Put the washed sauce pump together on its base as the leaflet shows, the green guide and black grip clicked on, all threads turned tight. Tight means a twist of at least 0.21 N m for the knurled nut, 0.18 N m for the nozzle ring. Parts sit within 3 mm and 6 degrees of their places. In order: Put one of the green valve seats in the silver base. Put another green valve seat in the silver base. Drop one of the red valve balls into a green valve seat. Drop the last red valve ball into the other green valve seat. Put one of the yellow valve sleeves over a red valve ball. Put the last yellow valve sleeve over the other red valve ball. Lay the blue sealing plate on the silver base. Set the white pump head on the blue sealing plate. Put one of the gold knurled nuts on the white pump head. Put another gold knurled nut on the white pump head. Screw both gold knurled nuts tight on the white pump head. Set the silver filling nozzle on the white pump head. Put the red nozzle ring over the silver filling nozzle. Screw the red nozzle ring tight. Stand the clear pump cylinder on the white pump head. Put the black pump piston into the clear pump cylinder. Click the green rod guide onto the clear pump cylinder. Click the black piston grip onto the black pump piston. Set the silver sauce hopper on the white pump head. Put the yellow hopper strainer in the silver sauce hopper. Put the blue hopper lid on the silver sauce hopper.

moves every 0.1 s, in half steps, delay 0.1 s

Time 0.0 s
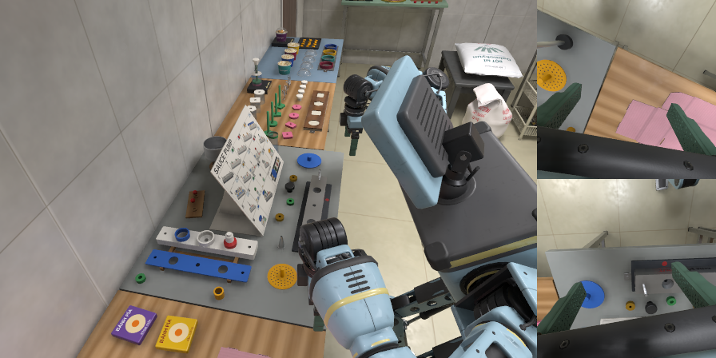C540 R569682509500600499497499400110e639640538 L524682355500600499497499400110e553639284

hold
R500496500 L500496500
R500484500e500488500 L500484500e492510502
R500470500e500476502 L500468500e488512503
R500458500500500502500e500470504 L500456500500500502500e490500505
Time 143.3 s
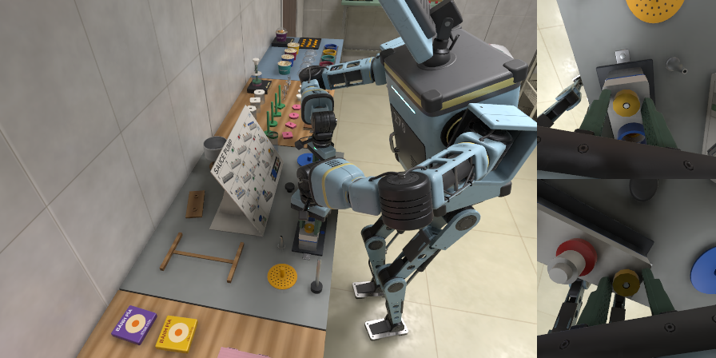C540 R544709504501600500436501576040e541651581 L528709434500600500408500538040e566621374

R500500500498390498500 L500500500500394498500e500500500
R500498498500390498500 L500500500500394498500
R500500500500388500500 L500500500500392500500e500498500
R502500500498388500500 L500500500500392500500
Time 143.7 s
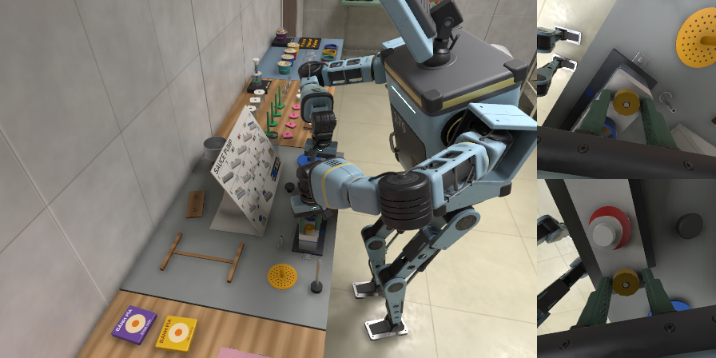C540 R544710504502600501401502515040e540648581 L528709434500600500404500470040e566621374

R500500500498390500500e494476498 L500498500500394500500
R500500500500390500500 L500500500500392500500
R500500500500390498500 L500500500500392500500e500498500
R500500500500388498500 L500500500500392500500
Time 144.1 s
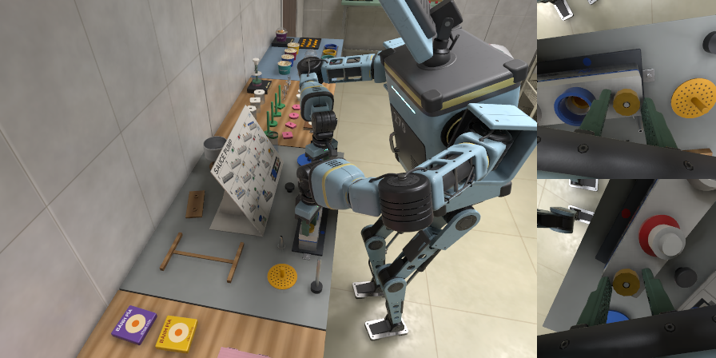C540 R544710504502600501429502430040e538642580 L528709433500600500464500407040e566622374

R500498500498390500500 L500500500500394500500e500498500
R500498500498390500500 L500500500500392500500
R500500500500390498500 L500500500500392500500
R500500498500388498500e496480492 L500500500500394500500e500500500
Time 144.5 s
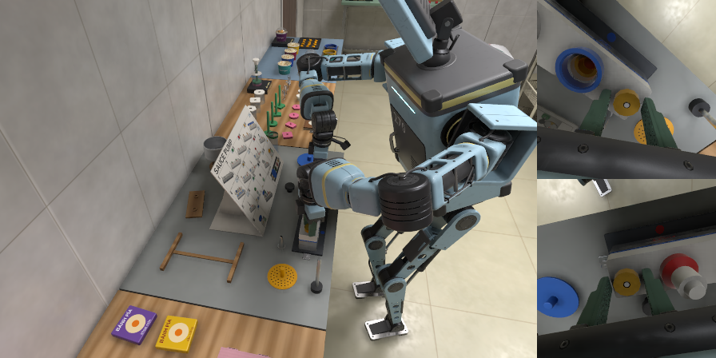C540 R544709504501600500492500400040e538640580 L528709434500600499532500405040e566622374

R500500500500390500500 L500500500502394500500
R500500500498390500500 L500500500502392500500e500498500
R502502500500390498500 L502502500500392498500
R500500500500388500500e496480494 L500500502500392500500
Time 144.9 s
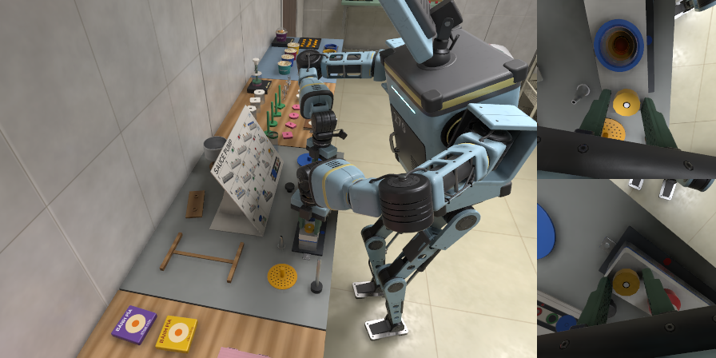C540 R544710504502600500567499426040e537636579 L528709433500600500590500456040e566622374

R498498500498394500484 L500498500500400500484
R500500500500430500500 L500500500500432500500
R500502500500468500500 L500502500500468500500
R500502500500490500500 L500502500500490500500
